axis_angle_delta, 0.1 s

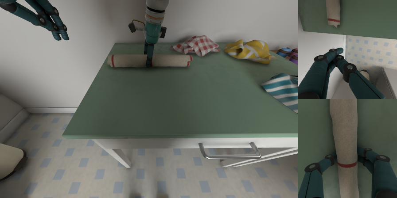R 611 3 823, 13 14 -98, 99 0 13, 42, tips 0 -30 146, 12 29 147, -12 29 147. L 485 248 950, 35 1 -94, -94 0 -35, 0, tips 0 -29 138, 12 -18 151, -12 -17 151. Base. Head 0 49. Camera 186 0 1041, 66 0 -75, 0 -100 0

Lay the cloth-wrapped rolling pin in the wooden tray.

right position: 0.0 0.0 0.0; gripper: 2.5; thumb: 0.0 2.0 -0.6; index: 0.0 -1.6 -0.4; middle: 0.0 -1.5 -0.4
left thumb: 0.0 -0.3 -0.3; index: 0.0 0.4 -0.1; middle: 0.0 0.4 -0.1
base: 0.0 0.0 0.0
head: -0.1 -0.1
